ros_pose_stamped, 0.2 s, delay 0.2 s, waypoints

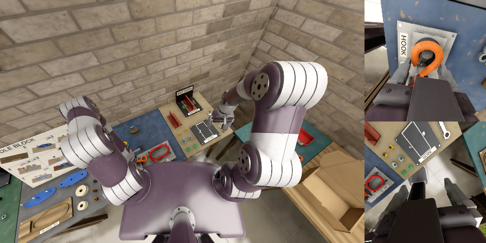R 357 -208 286, 0 0 -100, 0 -100 0, 94. L 213 299 64, -1 -1 -100, 88 48 -1, 70. Base. Camera 12 0 885, 53 -1 -85, -2 -100 0
right_pose: {position: {x: 0.3570, y: -0.2082, z: 0.2864}, orientation: {x: -1.000, y: 0.000, z: 0.001, w: 0.000}}
right_gripper: {position: 0.0940}
left_pose: {position: {x: 0.2134, y: 0.2994, z: 0.0645}, orientation: {x: -0.512, y: -0.859, z: 0.005, w: 0.001}}
left_gripper: {position: 0.0701}
base: {forward: 0.0000, left: 0.0000, turn_left: 0.000}

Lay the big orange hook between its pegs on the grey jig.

right_pose: {position: {x: 0.3567, y: -0.2082, z: 0.2865}, orientation: {x: -1.000, y: -0.001, z: 0.000, w: 0.000}}
left_pose: {position: {x: 0.2136, y: 0.2990, z: 0.0657}, orientation: {x: -0.515, y: -0.857, z: 0.004, w: 0.002}}
left_gripper: {position: 0.0600}
base: {forward: 0.0000, left: -0.0002, turn_left: -0.001}
